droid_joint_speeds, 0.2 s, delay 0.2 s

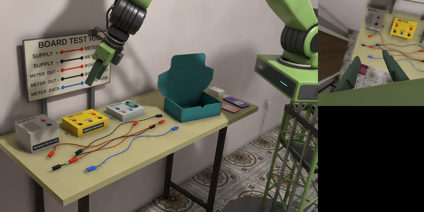R joints -17 43 109 -68 17 -76, 886 188 1110, 42 -16 -90, -39 -92 -2, 60. Torso joints 857. Base. Camera 879 1272 1502, -18 -90 -40, -98 16 8

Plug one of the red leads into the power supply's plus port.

[0.12, 0.12, -0.07, 1.08, -0.16, -0.69, 0.43, 0.000, 0.000, 0.000, 0.00]
